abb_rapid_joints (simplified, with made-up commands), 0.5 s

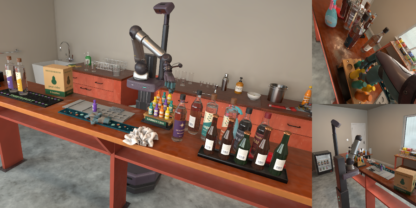R joints -5 29 60 103 -63 38 59, 401 397 216, 0 0 -100, 80 61 0, 9, tips 15 33 124, 24 57 126, 6 58 126, -10 42 57, -22 42 52. Torso joints 857. Base. Camera 1826 819 674, -88 -32 -35, -37 92 9
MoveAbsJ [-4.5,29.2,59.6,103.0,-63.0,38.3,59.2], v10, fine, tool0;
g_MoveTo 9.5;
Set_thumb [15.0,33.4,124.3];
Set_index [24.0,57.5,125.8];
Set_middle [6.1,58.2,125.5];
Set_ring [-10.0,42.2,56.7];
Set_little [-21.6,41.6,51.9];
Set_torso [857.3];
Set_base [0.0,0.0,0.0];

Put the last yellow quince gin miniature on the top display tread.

MoveAbsJ [-6.1,30.1,57.4,103.8,-65.3,36.9,61.6], v30, fine, tool0;
g_MoveTo 0.0;
Set_thumb [16.2,41.6,122.5];
Set_index [23.0,53.1,124.4];
Set_middle [5.5,53.8,123.7];
Set_ring [-10.0,42.4,56.3];
Set_little [-21.1,41.4,52.3];
Set_base [0.0,0.1,0.0];
